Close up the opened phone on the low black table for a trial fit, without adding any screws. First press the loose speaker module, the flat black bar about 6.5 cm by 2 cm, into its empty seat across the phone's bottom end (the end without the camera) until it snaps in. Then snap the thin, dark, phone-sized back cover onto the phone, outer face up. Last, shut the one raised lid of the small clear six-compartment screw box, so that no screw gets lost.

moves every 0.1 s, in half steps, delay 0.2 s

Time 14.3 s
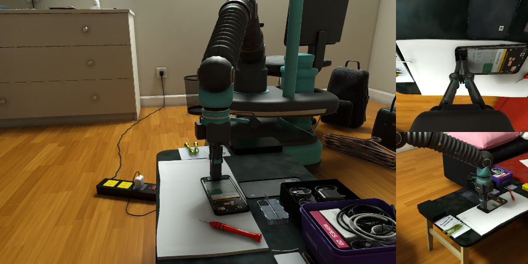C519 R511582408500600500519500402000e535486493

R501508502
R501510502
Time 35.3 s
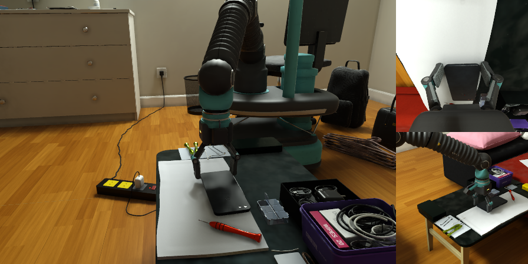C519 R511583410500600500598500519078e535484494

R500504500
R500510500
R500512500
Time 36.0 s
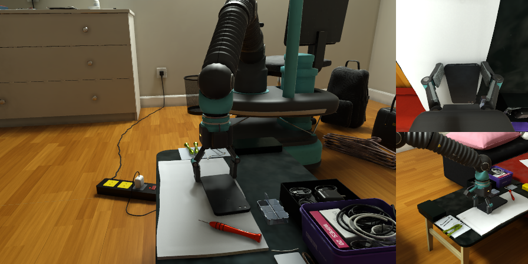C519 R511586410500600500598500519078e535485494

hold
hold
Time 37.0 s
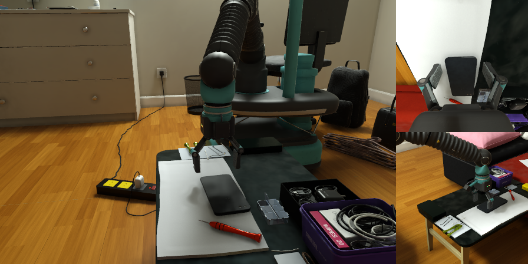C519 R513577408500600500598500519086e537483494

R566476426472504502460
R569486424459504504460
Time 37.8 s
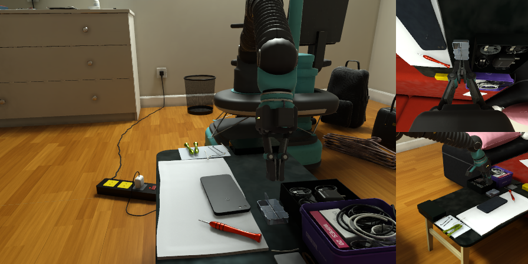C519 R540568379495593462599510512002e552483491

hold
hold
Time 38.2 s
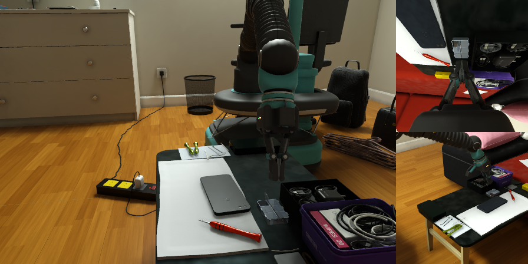C519 R540568379495592461599510512000e552482492

R501526502
R502548503
R501550504
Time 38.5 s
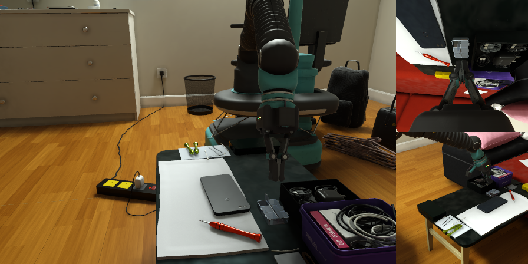C519 R540568378495592461599510512000e552482492

R496530501
R489518498
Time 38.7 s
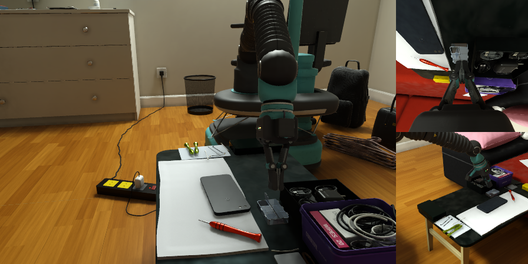C519 R540575379495592461599510512000e552484491

R482510498
R479504497
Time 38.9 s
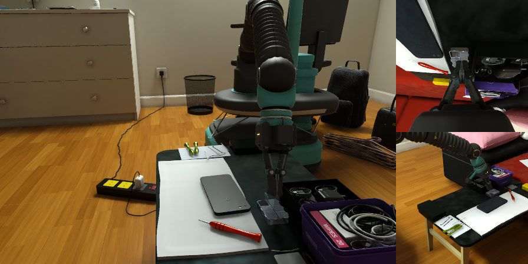C519 R539578379495592461599510512000e552486490

R479504497
R481506496
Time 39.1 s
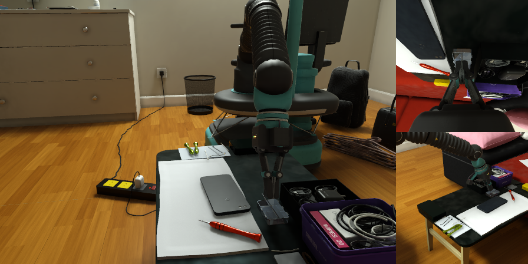C519 R537578379495592461599510512000e551487490

R482508498
R489510498
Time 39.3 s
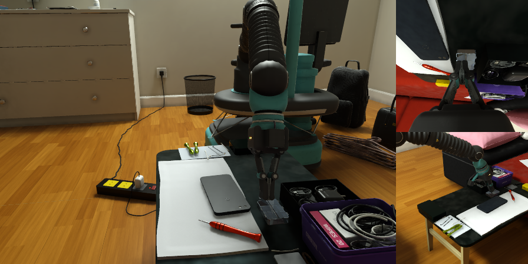C519 R535579378495592461599510512000e549488490

R494506499
R498508501
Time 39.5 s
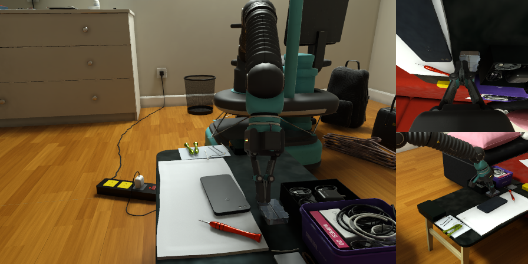C519 R533580378495592461599510512000e548490489

R498506501
hold
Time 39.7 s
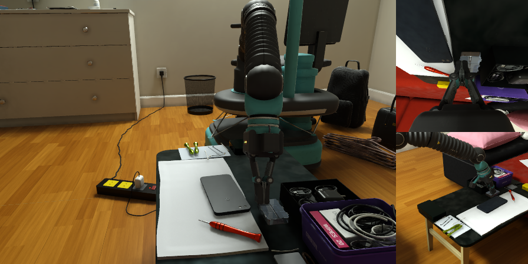C519 R533581378495592461599510512000e548491489

hold
R501476509
R502450518500500500540
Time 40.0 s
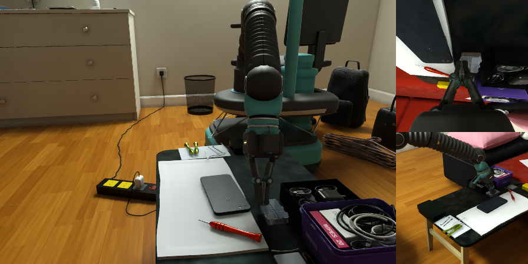C519 R533581378495592461599510512000e548491489

R504430534500500500540
R505434550501500502540
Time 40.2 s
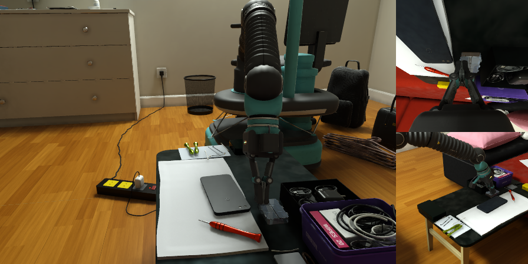C519 R533580379495592461599510512000e548489490

R507428560500500500540
R509430559500500500540
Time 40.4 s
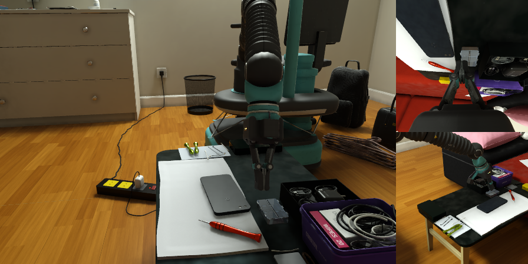C519 R533573382495592461599510512000e548481492

R504452538502500499540
R502482513503500501540
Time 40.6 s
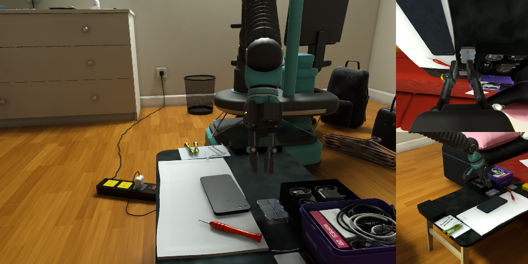C519 R534566388495592461599510512029e549471497

R499502503503500501531
hold
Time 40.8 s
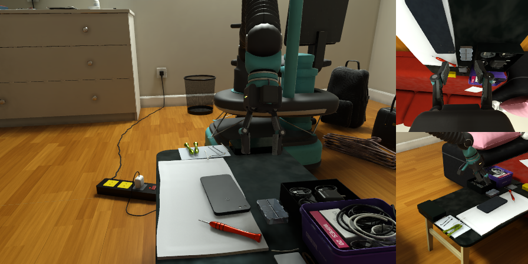C519 R535559393495592460599510512065e550464502

R500500500
hold
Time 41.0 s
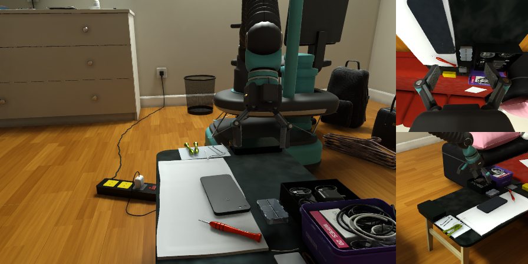C519 R535560393495592461599511512096e550464502

hold
hold
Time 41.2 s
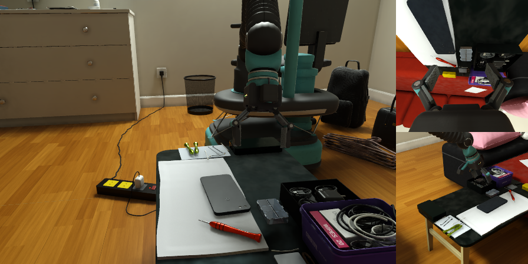C519 R535560393495592461599510512096e550464501

hold
hold
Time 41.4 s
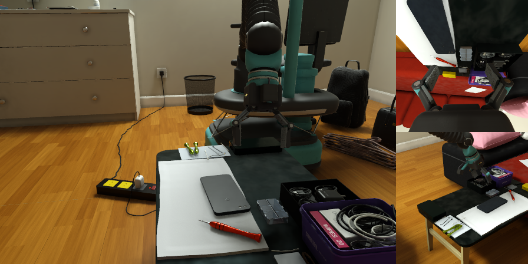C519 R535560393495592461599510512096e550464501

hold
hold
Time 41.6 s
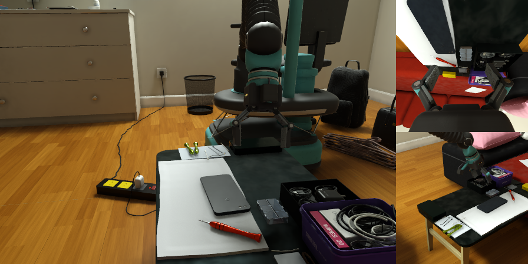C519 R535560393495592461599510512096e550464501

hold
hold
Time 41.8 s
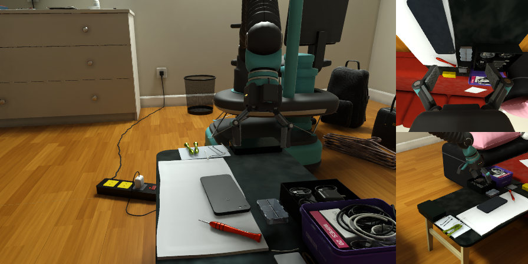C519 R535560393495592461599510512096e550464501

done
